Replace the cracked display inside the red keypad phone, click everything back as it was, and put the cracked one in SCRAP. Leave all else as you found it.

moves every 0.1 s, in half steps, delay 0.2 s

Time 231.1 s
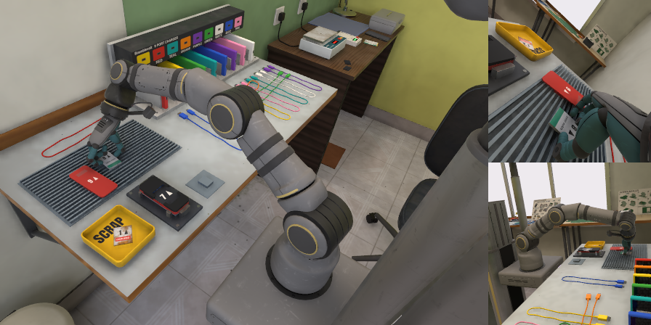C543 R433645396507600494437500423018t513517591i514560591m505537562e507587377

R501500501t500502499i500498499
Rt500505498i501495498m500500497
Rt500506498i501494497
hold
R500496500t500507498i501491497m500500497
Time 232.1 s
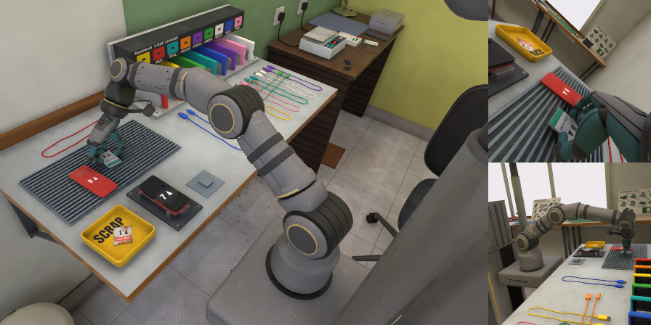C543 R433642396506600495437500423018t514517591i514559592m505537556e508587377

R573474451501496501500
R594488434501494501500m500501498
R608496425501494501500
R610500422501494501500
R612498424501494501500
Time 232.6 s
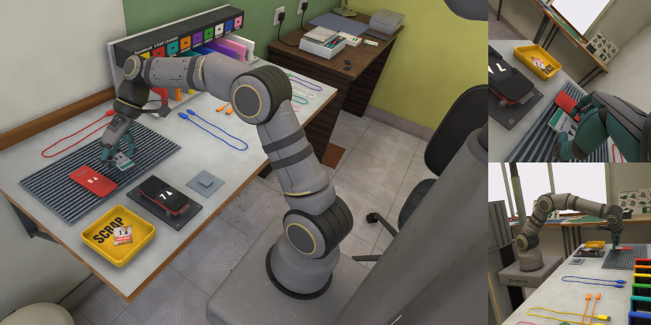C543 R448638386505600496439500421018t514517591i514559592m505537553e521569368

R608500425501494501500
R592500436501494501500
R570500451
R547500467500496500500
R529502481
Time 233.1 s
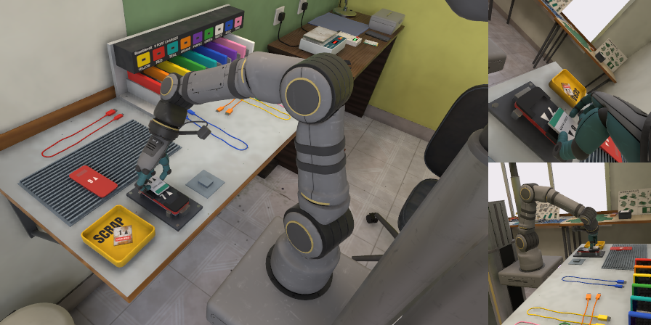C543 R470638370503600499442500418018t514517591i514559592m505538553e537558353

hold
hold
R501500501
hold
hold
R500502500502498504500
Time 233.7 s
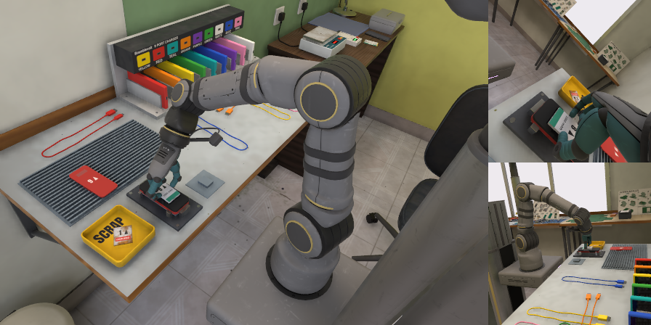C543 R473638368503600498443500418018t514517591i514559592m505538553e540557350

R499504499503496506500
R501504499
R503502497
R504504498
R503506500
hold
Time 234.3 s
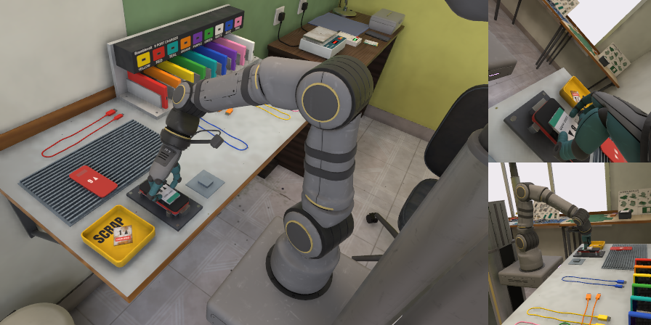C543 R473639367501600500445500417018t514517591i514559592m505538553e540557349

hold
hold
Rt500505498i501494498
Rt500502499i500498499
Rt500499500i500501500
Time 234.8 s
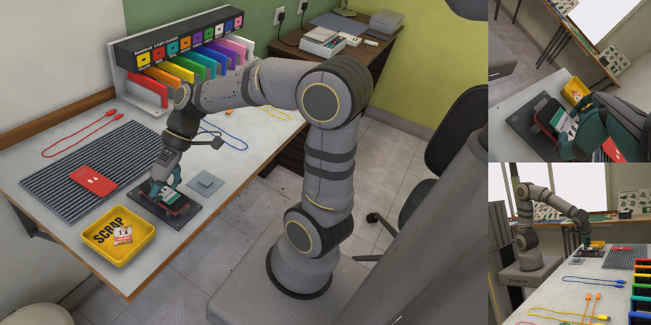C543 R473640367501600500445500417018t513517591i514559592m505538553e540557349

Rt500498500
Rt500497500i500502500
Rt500497500i500503500
R499500501t500499500i499503500m500499502
Rm500500505
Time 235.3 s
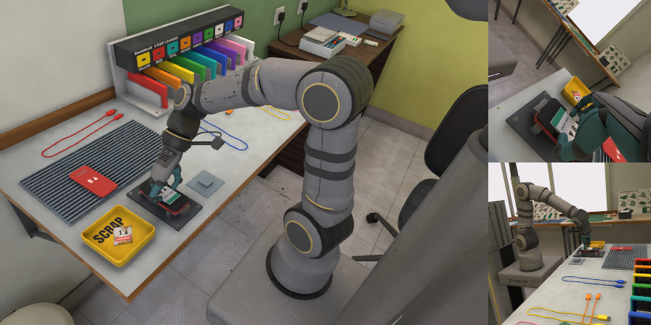C543 R474640367501600500445500417022t513515591i514561592m505538553e540557349

Ri500501500m500500506
R499494501497502497500t500501499m500500505
R502488504495502493500m500500505
R511488521493502490500m500499504
R520494535493502490500
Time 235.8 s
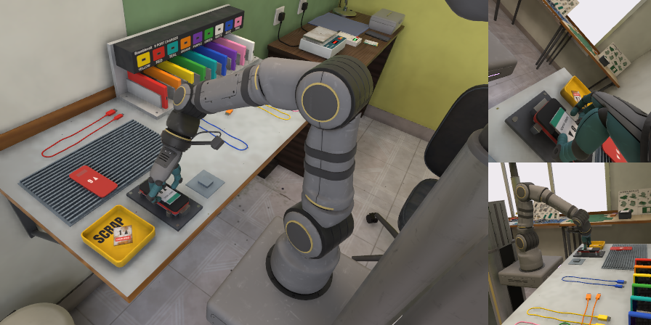C543 R473639367502600499444500417022t513515591i514563592m505537560e540557350

R518502533494502492500m500500501
R511508518
R503518506
R501526501
R500530500
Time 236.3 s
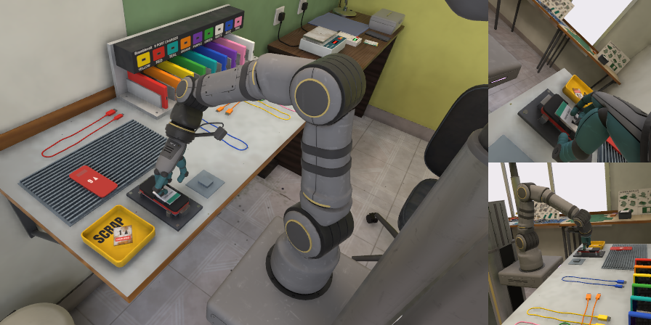C543 R476640372507600495443500418021t513515590i514563591m505537562e538558353

R501534501
R503532503
R503526503i499502506
R503512503i498503507
R503496503i498503508
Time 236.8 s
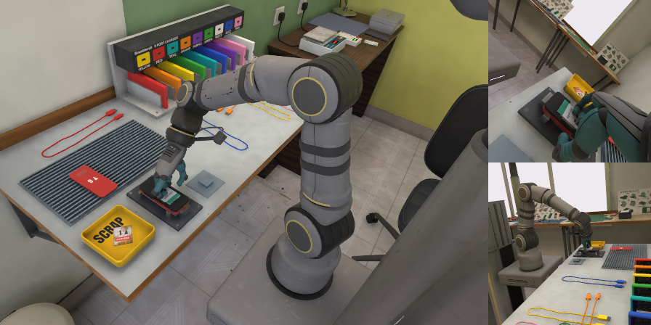C543 R476641372506600493443498418021t513515590i514562586m505537562e537558354

R503482503i498504509
R501476501
R500480500
Ri500501500
Ri501498497
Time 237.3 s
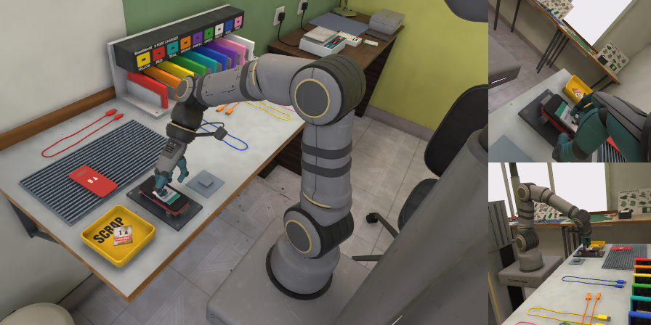C543 R476638372507600494443500418023t513515590i513566595m505537562e539558352

Ri501498496
hold
R499500501t500497500i500502498
R489500503t499493502i499507501
R475500504
R454498506500498500500t500495501
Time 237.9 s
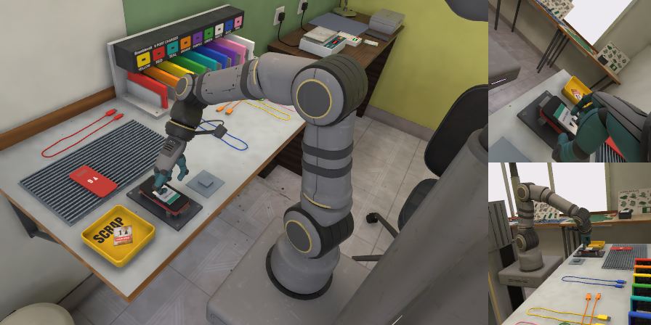C543 R476637372507600495443500418026t513513591i513566591m505537562e539558352

R437498507
R414500510
R399500512
R386500514
R382500513
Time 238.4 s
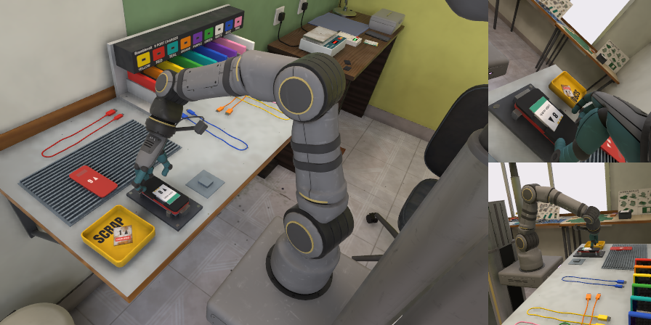C543 R461637374508600495444500417033t513508592i513570593m505537562e530562360

R382500513
R384502513
R401506512
R424512508
R456518506
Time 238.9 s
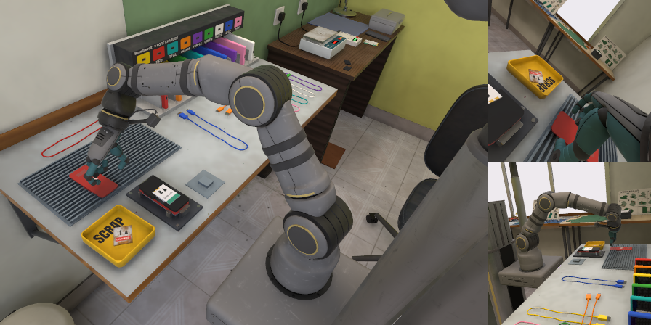C543 R435638376508600495444500417033t513508592i513570593m505537562e513574368

R479520502
R494514503
R499506501
Re497498494
hold
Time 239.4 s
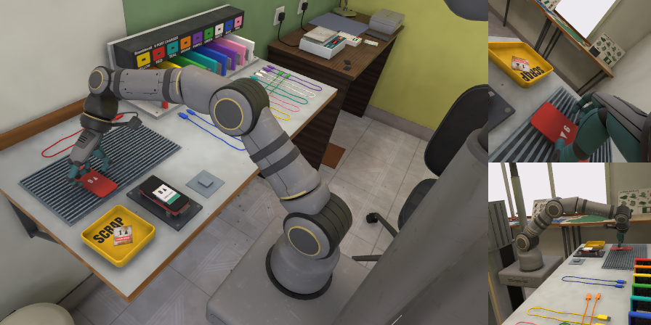C543 R431641377508600495444500417033t513508592i513570593m505537562e509580370

hold
hold
R501500501500498500500
hold
R501506501
R501514501500496500500
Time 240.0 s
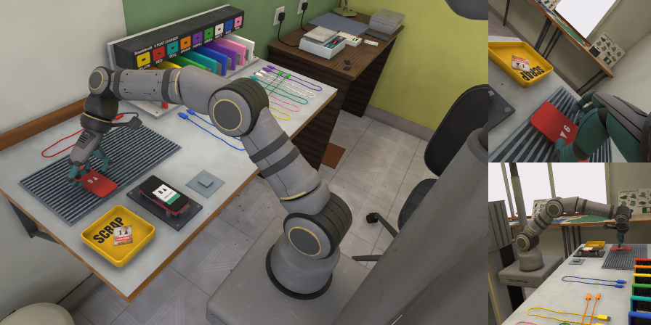C543 R431641377507600495444500417033t513508592i513570593m505537562e508580369

R501520501500494500500
R501520501
R501514501500496500500
hold
hold
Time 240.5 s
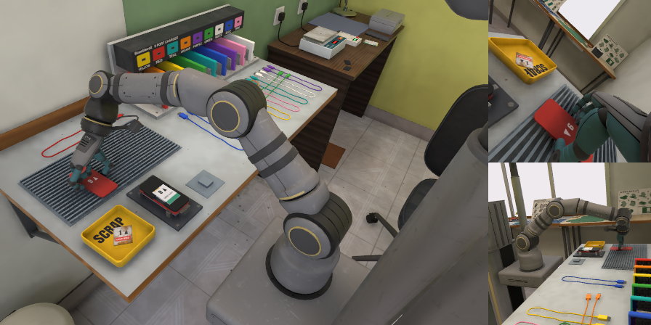C543 R431644377508600495447500415033t513508592i513570593m505537562e507581370

hold
Rt500503499i500498499
Rt500505499i501496499
Ri501496499
Ri500497499
hold
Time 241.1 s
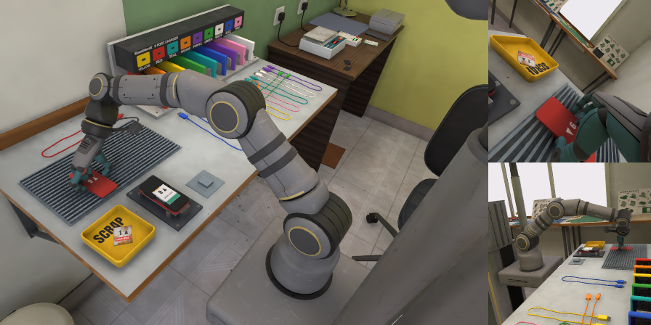C543 R431645377508600495447500415027t513512591i513567592m505537562e507581370

Rt500504499i500496499m500500499
Rm500500497
R500496500t500505499
R500492500i501495499m500500497
R500482500t500506499i501494499m500500497
R504470501
R518460498501502501500t500507499i501492498m500500497
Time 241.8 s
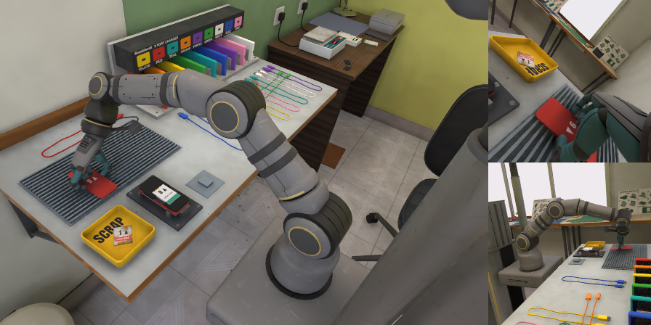C543 R431644377508600495447500415026t513513591i513567592m505537558e507581370

R538456494
R570466486500504503500
R597480481m500500498
R614494477501502501500
R619498474501502501500
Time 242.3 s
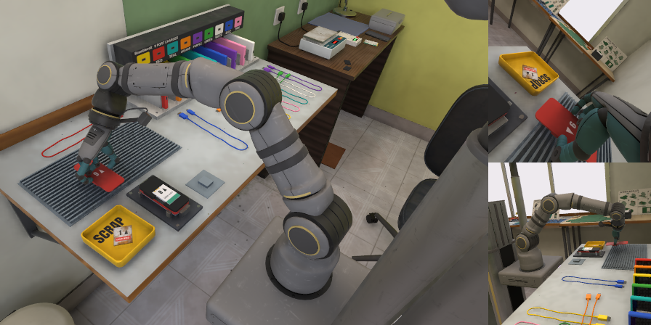C543 R441636375506600496446500416027t513512591i513567592m505537555e517570366

R619500474501502501500m500501498
R618500476500504500500
R600500481500502500500
R577502484500502500500
R549504491
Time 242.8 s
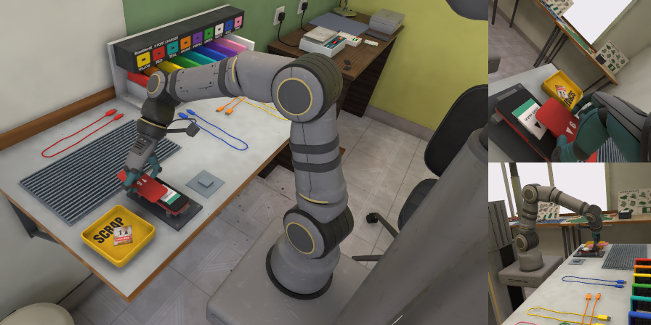C543 R466636369504600497444500417027t513512591i513567592m505538552e535559354

R530508495
hold
hold
hold
R500504503500500497500
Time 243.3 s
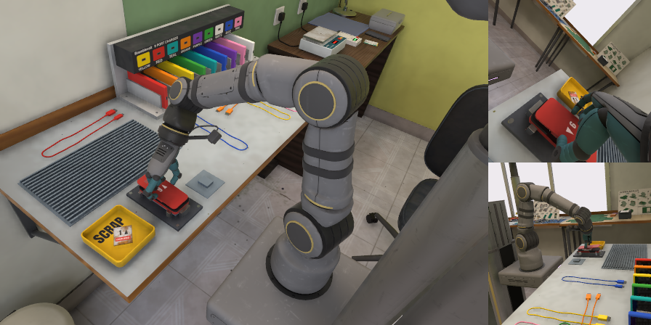C543 R473637368504600497444500417027t513512591i513567592m505538552e539557350

R502508504498500496500
R503510503
R506506500
R504506498
R503506500
hold
